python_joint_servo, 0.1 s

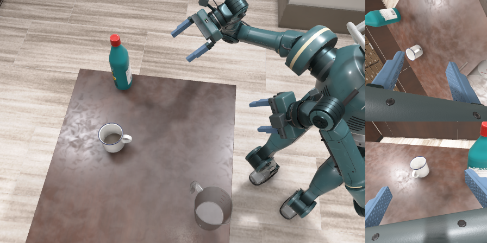R joints 28 64 29 125 -122 100 30, 420 -463 325, 86 -18 -47, -25 -97 -7, 110. L joints 99 6 -51 84 -90 90 -104, 435 -110 367, 18 -63 -76, 15 78 -61, 64. Torso joints 349. Camera 911 112 1197, -32 -36 -88, -78 62 3
right.servo_j([0.481, 1.113, 0.500, 2.188, -2.134, 1.739, 0.516])
right.gripper.move(0.110)
left.servo_j([1.732, 0.099, -0.888, 1.463, -1.568, 1.570, -1.807])
left.gripper.move(0.064)
torso.move(0.349)

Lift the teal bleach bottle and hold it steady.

right.servo_j([0.306, 0.982, 0.579, 2.151, -2.328, 1.618, 0.396])
left.servo_j([1.834, -0.060, -1.017, 1.253, -1.631, 1.620, -2.233])
